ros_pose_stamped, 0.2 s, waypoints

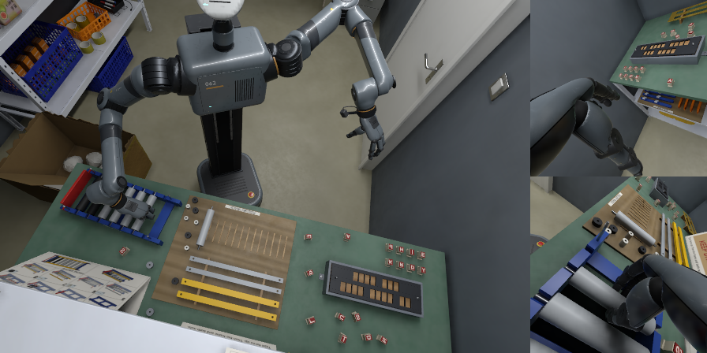R 330 -438 50, -7 -8 -99, 58 81 -10, 27, tips 17 25 124, 25 68 124, 6 68 124, -14 43 56. L 399 442 324, 0 0 -100, -90 -43 0, 96, tips 17 13 122, 29 -106 123, 6 -107 125, -18 -107 121. Base. Camera 788 -160 1178, -38 21 -90, 31 95 9
right_pose: {position: {x: 0.3304, y: -0.4375, z: 0.0495}, orientation: {x: -0.306, y: -0.951, z: 0.048, w: 0.022}}
right_gripper: {position: 0.0265}
right_thumb: {thumb_x: 0.0173, thumb_y: 0.0251, thumb_z: 0.1236}
right_index: {index_x: 0.0255, index_y: 0.0682, index_z: 0.1242}
right_middle: {middle_x: 0.0056, middle_y: 0.0680, middle_z: 0.1244}
right_ring: {ring_x: -0.0136, ring_y: 0.0428, ring_z: 0.0561}
left_pose: {position: {x: 0.3994, y: 0.4420, z: 0.3243}, orientation: {x: -0.846, y: 0.533, z: -0.001, w: 0.000}}
left_gripper: {position: 0.0960}
left_thumb: {thumb_x: 0.0169, thumb_y: 0.0126, thumb_z: 0.1220}
left_index: {index_x: 0.0291, index_y: -0.1060, index_z: 0.1235}
left_middle: {middle_x: 0.0056, middle_y: -0.1069, middle_z: 0.1246}
left_ring: {ring_x: -0.0180, ring_y: -0.1070, ring_z: 0.1210}
base: {forward: 0.0000, left: 0.0000, turn_left: 0.000}

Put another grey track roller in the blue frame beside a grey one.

right_pose: {position: {x: 0.3301, y: -0.4383, z: 0.0494}, orientation: {x: -0.306, y: -0.951, z: 0.048, w: 0.021}}
right_gripper: {position: 0.0211}
right_thumb: {thumb_x: 0.0172, thumb_y: 0.0266, thumb_z: 0.1236}
right_index: {index_x: 0.0255, index_y: 0.0677, index_z: 0.1243}
right_middle: {middle_x: 0.0056, middle_y: 0.0676, middle_z: 0.1244}
right_ring: {ring_x: -0.0135, ring_y: 0.0428, ring_z: 0.0560}
left_pose: {position: {x: 0.3992, y: 0.4420, z: 0.3244}, orientation: {x: -0.846, y: 0.533, z: -0.001, w: 0.000}}
base: {forward: 0.0000, left: -0.0001, turn_left: 0.000}
